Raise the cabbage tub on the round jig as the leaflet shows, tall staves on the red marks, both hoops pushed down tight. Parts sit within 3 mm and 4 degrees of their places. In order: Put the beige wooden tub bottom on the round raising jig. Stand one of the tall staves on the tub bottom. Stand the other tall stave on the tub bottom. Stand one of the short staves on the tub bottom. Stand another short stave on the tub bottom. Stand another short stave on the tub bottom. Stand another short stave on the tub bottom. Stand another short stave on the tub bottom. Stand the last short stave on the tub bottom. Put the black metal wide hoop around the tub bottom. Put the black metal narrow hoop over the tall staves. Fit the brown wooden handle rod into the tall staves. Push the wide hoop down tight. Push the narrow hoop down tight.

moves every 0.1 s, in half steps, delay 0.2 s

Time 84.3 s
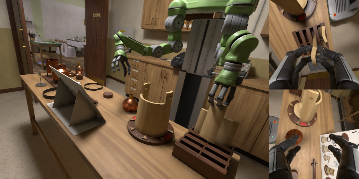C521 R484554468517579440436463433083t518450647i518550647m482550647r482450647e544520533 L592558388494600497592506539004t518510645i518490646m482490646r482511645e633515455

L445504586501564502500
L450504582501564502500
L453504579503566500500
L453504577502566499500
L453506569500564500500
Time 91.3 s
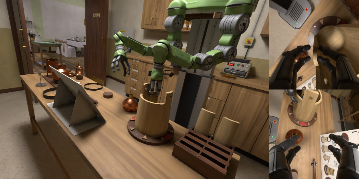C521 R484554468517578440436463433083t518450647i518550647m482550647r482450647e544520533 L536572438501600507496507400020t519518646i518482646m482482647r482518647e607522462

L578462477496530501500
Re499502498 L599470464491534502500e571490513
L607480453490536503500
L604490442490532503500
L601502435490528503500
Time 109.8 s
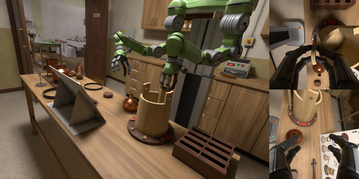C521 R484554468517578440436462433083t518450647i518550647m482550647r482450647e544521532 L552565435505600504432506427004t518510645i518489646m482490646r482510646e618517464

hold
hold
hold
L503500500
hold
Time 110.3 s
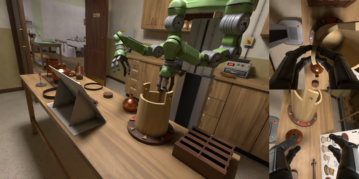C521 R484554468517578440436462433083t518450647i518550647m482550647r482450647e544520533 L550567434504600504433506426004t518510645i518489646m482490646r482510646e617519463

hold
hold
L504498499
hold
hold
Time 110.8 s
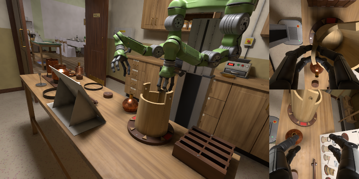C521 R484554468517578440436463433083t518450647i518550647m482550647r482450647e544520533 L550568434504600504433506426004t518510645i518489646m482490646r482510646e617519463

hold
L500504497500502497500
L501510494
L499512496
L499510496
L502506499
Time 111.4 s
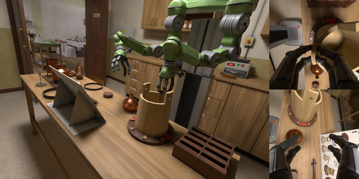C521 R484554468517578440436463433083t518450647i518550647m482550647r482450647e544520533 L550569433505600504432507427004t518510645i518489646m482490646r482510646e616519463

L503502500
hold
hold
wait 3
L501502502
L500504503
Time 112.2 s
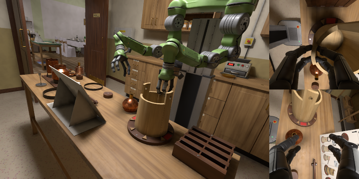C521 R484554468517578440436463433083t518450647i518550647m482550647r482450647e544520533 L550571433505600504432507427004t518510645i518489646m482490646r482510646e616520463

L500506503
L501510502
L502508499
L500502497
L499500496
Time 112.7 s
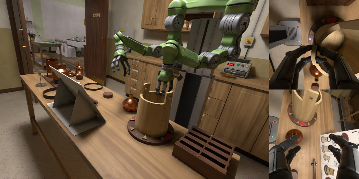C521 R484554468517578440436462433083t518450647i518550647m482550647r482450647e544520533 L549573433505600504432507427004t518510645i518489646m482490646r482510646e616521463

hold
L500500500
hold
hold
hold
L503500500t500484492i500527485m500526485r500475486
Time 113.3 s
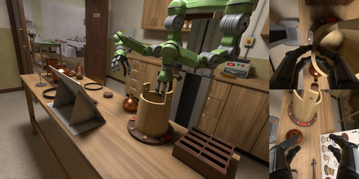C521 R484554468517578440436462433083t518450647i518550647m482550647r482450647e544520533 L549573432505600504432507427005t518510645i518489646m482489646r482510646e615521462

Lt500499500i500501500m500501500r500499500
Lt500501500i500499500m500499500r500501500
Lt500501500i500499500m500499500r500501500
L503502500502500499500t500501499i500499499m500499499r500501499
Lt500502500i500498500m500498500r500502500
Lt500505500i500495500m500495500r500505500
Lt501506501i500495501m500495501r500506501
Lt501504500r500504500
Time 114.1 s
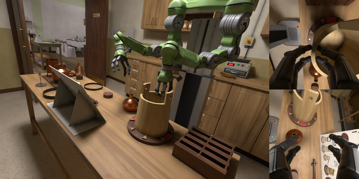C521 R484554468517578440436463433083t518450647i518550647m482550647r482450647e544520533 L549574432506600505432508427012t518513646i518486646m482486646r482514646e615521462

Lt500502500r500502500
L504498502
L505498504t500500501
hold
L505500504
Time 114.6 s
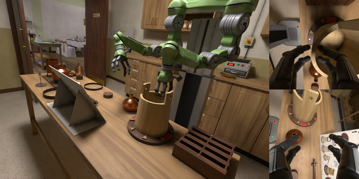C521 R484554468517578440436462433083t518450647i518550647m482550647r482450647e544520533 L549574432506600505432507427021t518518646i518482647m482482647r482518646e615521462

R503498498 L505490504
R502496493500498503500 L504470502
R504494489501496504500 L503452500
R505494486501496504500 L503446500
R505492484499494506500 L503434500
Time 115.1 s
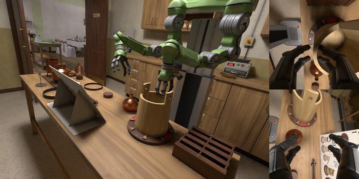C521 R484554467517579441438462432083t518450647i518550647m482550647r482450647e544520532 L549569433505600505432507427021t518518647i518482647m482482647r482518646e615518462

R504490482498494507500 L503416500
R504490479499494508500 L503406500497492500500
R504490476500492507500 L504408499494476499500e492446496
R506490475499492508500 L506428498493460498500e490468497
R505490474499492508500 L505464496490448500500
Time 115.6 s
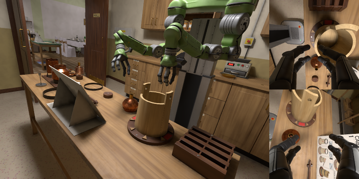C521 R485552462515580441444458429083t518450647i518550647m482550647r482450647e543520530 L550548433505600503436506423021t518518647i518481647m482482647r482518646e614505462

R506492475499492508500 L505490496490440500500
R506488475499492508500 L506496495488438501500e502500506
R505488474499492508500 L506498495488438501500e502508506
R503490475499492508500 L506496495487440503500e502508506
R504490476499492508500 L506496495487440503500e502506506
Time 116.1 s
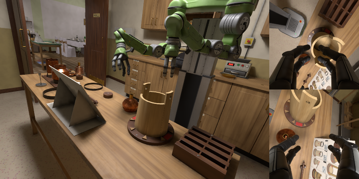C521 R486550454514580442453454425083t518450647i518550647m482550647r482450647e542520526 L551541432504600496484497401021t518518647i518481647m482482647r482518646e615504463

R506490475499492508500 L506498498488438504500
R506490475500492507500 L506498498488438507500
R504490476500492507500 L508498497486440508500
R506490475499492508500 L508498497487440510500
R505490474499492508500 L506498495487440510500
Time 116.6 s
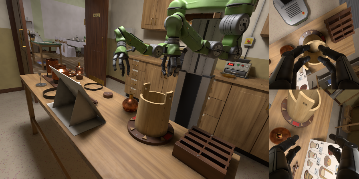C521 R486548447513581443463451421083t518450647i518550647m482550647r482450647e540519523 L552540430505599486541486410021t518518647i518481647m482482647r482518646e616505465

R503490475499492508500 L506496495489440511500
R506490475499492508500 L508496497487440513500
R506490475499492508500 L508498497487440513500
R504490476500494507500 L505498496488440514500
R504490476500492507500 L505498496488440517500
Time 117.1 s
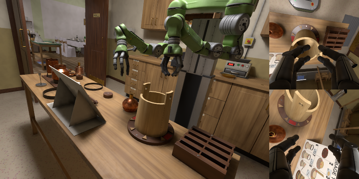C521 R487545440511582443473448419083t518450647i518550647m482550647r482450647e539518519 L553540428505597477585484450021t518518647i518481647m482482647r482518646e618507467

R506490475499492508500 L508496497486442518500
R505490474499492508500 L508496497486442518500
R504488476499492508500 L508498497488442517500
R504488476499492508500 L505498496487442520500
R505490474502492509500 L505498496487442523500
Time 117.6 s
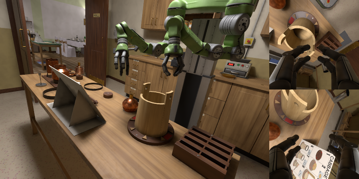C521 R488543433510582444483446418083t518450647i518550647m482550647r482450647e538516514 L554539427505595468600496505021t518518647i518481647m482482647r482518646e619508468

R506490475500492507500 L506496498487444523500
R506490475499492508500 L508496497487444523500
R504490476499492508500 L508498497488444524500
R504490476499492508500 L508498497487444525500
R504490476500492507500 L505498496488444527500
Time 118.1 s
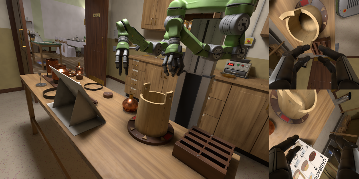C521 R488541426508583445494445417083t518450647i518550647m482550647r482450647e537514509 L555539425505592460581520556021t518518647i518481647m482482647r482518646e621510470

R504490476500492507500 L505498496486446528500
R504492479500494507500 L508498497486446528500
R504492482499494506500 L508496497488446530500
R503492485499494506500 L506496498488448530500
R504494489499496506500 L506498498488454527500
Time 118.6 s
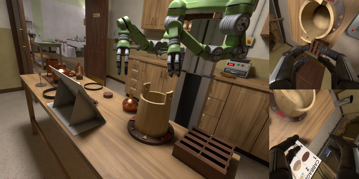C521 R489539419506584446504446416083t518450647i518550647m482550647r482450647e535512505 L556538424505587452534544583021t518518647i518481647m482482647r482518646e623511471

R504494492 L504498499490462523500
R504496492500498503500 L504498499493472518500
R504496495 L504498499497484510500
hold
hold
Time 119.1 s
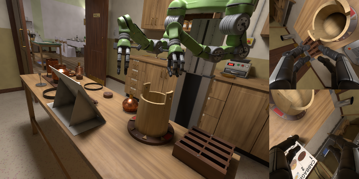C521 R489538416505584446508446417083t518450647i518550647m482550647r482450647e535511503 L557538423506584446493554584021t518518647i518481647m482482647r482518646e624512472

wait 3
L501498502
hold
hold
L502500503
B501498500
B502493500
B504488500
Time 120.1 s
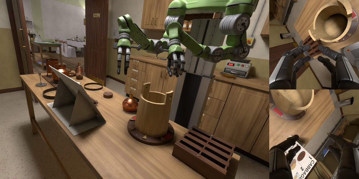C521 R489538416505584446508446417083t518450647i518550647m482550647r482450647e535511503 L557538423506584446492554584021t518518647i518481647m482482647r482518646e624512472

B506484500
B507479500
B508474501
B510470501
B511466500
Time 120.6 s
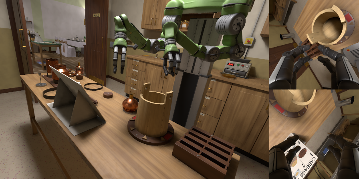C521 R481538419505584446508446416083t518450647i518550647m482550647r482450647e526511508 L549538426506584446492554584021t518518647i518481647m482482647r482518646e614512476

L500498503 B513462500
B514458501
B515454501
B516450500
B517448500
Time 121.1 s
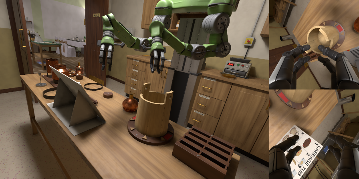C521 R462538428505584446509446417083t518450647i518550647m482550647r482450647e505511517 L529538435506584446491554584021t518518647i518481647m482482647r482518646e594511486

B518445501
B519443501
B520440501
B521439500
B521437500
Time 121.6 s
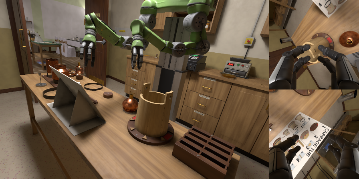C521 R433538441506584446509446417083t518450647i518550647m482550647r482450647e475511530 L500538449506584446491554584021t518518647i518481647m482482647r482518646e564511499

B521435501
B522434501
B522434501
B522434501
B522435501
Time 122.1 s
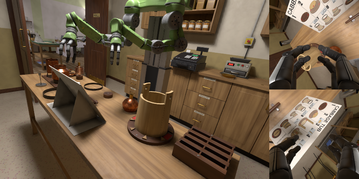C521 R399538456506584446509445417083t518450647i518550647m482550647r482450647e441511545 L466538464506584446491554584021t518518647i518481647m482482647r482518646e530511515

B522435500
B521435500
B521436501
B520438501
B520440501
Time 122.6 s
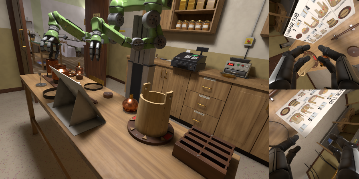C521 R364538471506584446509446417083t518450647i518550647m482550647r482450647e406511561 L432538479506584446491554584021t518518647i518481647m482482647r482518646e495511530

B519443501
B518445501
B517448500
R504498499 B516451500
B515454501
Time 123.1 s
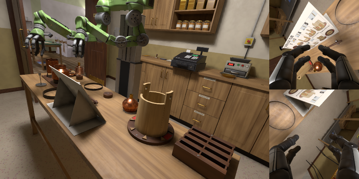C521 R334538485506584446509445417083t518450647i518550647m482550647r482450647e376511574 L401538493507584446491554584021t518518647i518481647m482482647r482518646e465511544

B514458501
B513462500
B512466500
B510470500
B508474500
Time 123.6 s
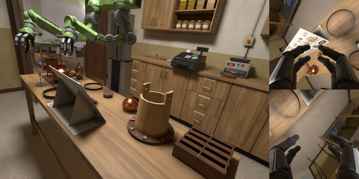C521 R311538495506584446509445417083t518450647i518550647m482550647r482450647e354511583 L378538503507584446490554584021t518518647i518481647m482482647r482518646e444511553

L506498501498500501500 B507478501
L506498501 B506483501
B504488500
B502493500
hold
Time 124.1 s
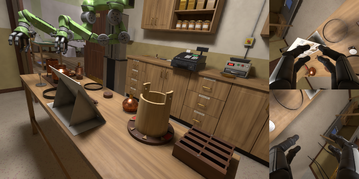C521 R299538500506584446510445417083t518450647i518550647m482550647r482450647e344511588 L366538508507584446490555583021t518518647i518481647m482482647r482518646e433512558

hold
hold
hold
hold
R501502502t500501500 L501502502t500499500i500501500m500501500
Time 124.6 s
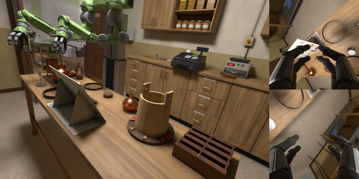C521 R299538500506584446510446417083t518450647i518550647m482550647r482450647e343511588 L366538508506584446490555583021t518518647i518481647m482482647r482518646e433512558

R511522502t500507500i500495500m500494500r500505500e499498498 L510522500t500498500r500499501e507522500
R523546500503500500500t500512500i500489500m500489500r500511500e508498504 L522546499503500500500t500492497i500512496m500511496r500490497e516544501
R537572500506500501500i500489500m500489500r500511500e511498504 L535574497506500501500t500497500i500503500m500502500r500498500e530556503
R546592498507502502500t500507500i500489500m500488500r500512500e516498505 L544594495508500501500t500496499i500506498m500506498r500494498e545552507
R552606499507502502500t500508500i500488500m500488500r500512500 L548606494508502501500t500489496i500515494m500515494r500485494
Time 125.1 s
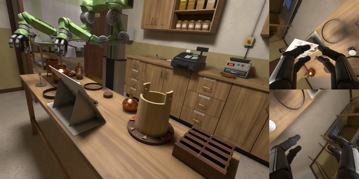C521 R301545500507585447510447416068t518459647i518543647m482543647r482457647e347511590 L369545508506585447490553584011t518513646i518487645m482487645r482514646e437520559

R553610501507502502500t500511500i500488500m500488500r500512500 L549612496508502501500t500501501i500498501m500499501r500501501
R553614501508502501500t500512500i500488500m500488500r500512500 L548614497508502501500
R552614499508500501500t500512500i500487500m500487500r500513500 L546612495508502501500
R549612499507500502500t500512500i500487500m500487500r500513500 L546612495508500501500
R547610500507502502500t500504499i500493498m500493498r500507498 L546610495507500502500t500501500
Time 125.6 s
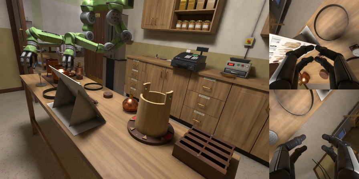C521 R315575499505589455509454412037t518474647i518527647m482526647r482474647e355520592 L381576507505589454491546588009t518513647i518488646m482488646r482512646e451530562

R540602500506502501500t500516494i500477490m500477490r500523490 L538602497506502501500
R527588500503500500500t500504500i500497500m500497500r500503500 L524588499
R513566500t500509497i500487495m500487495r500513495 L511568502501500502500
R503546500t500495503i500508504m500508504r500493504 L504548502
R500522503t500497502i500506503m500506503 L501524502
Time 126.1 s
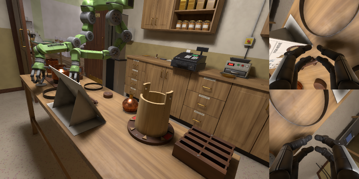C521 R325604499505591460509459409004t518489644i518509644m482508644r482491644e358527590 L391603506505591459491541591013t518514647i518486647m482486646r482514646e456536565

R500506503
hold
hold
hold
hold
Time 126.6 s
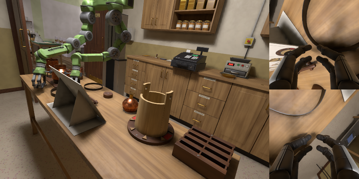C521 R325608499504591459509459409013t518486647i518514647m482514647r482486646e358528589 L391608506504591459491541591013t518514647i518486647m482486646r482514646e456537565

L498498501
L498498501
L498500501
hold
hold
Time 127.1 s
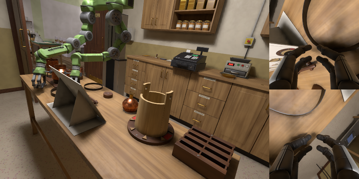C521 R325608499504591459509459409013t518486647i518514647m482514647r482486646e358528589 L390608505504591459491541591013t518514647i518486647m482486646r482514646e456537564

R510498517500502500500 L514498515500502500500
R523498535 L527498530500504500500
R532500546500504500500 L533498538500504500500
R532500546500504500500 L534502539500504500500
R526510535 L526512528
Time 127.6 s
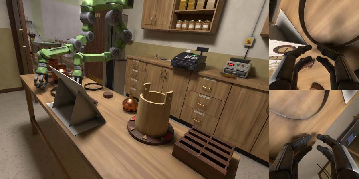C521 R329608505503591459508459409013t518486647i518514647m482514647r482486646e362530596 L395608510503591460493541591013t518514647i518486647m482486646r482514646e462536567

R517522522500502500500 L514524515500502500500
R507530510 L505530506
R501532502 L501530502
R500528500 L501528502
R502524503 L500524503
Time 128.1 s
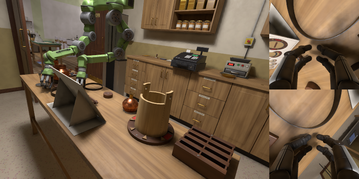C521 R333614510503591459506459409013t518486647i518514647m482514647r482486646e365533601 L399614515503591459494541591013t518514647i518486647m482486646r482514646e466536568

R508512504 L495514504
R515504504 L488502501
R514502502 L487500500t500502501
R510500500 L490500500t500503501
R508500501 L492500499
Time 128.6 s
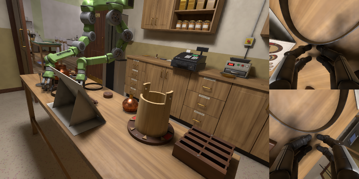C521 R335617510503591459506459409012t518487646i518514647m482514647r482486646e366534601 L396617515503591459494541591011t518513646i518486647m482486646r482514646e463537567

R510500503t500498501 L493500500
R510500503 L493500500t500504501
R510500503t500497501 L493500500
hold
R507500502 L494498502t501505502
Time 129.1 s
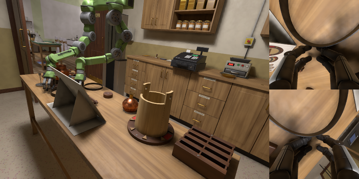C521 R336617510502591459506459409012t518486646i518514647m482514647r482486646e366534602 L395618514503591459494541591011t518513646i518486647m482486646r482514646e462538566

R507486502 L494486502
R507472502 L494470502
R506458501t501499500 L493456500t502503501
R507448502 L494444499
R507432502t502500500 L494426499t502501500
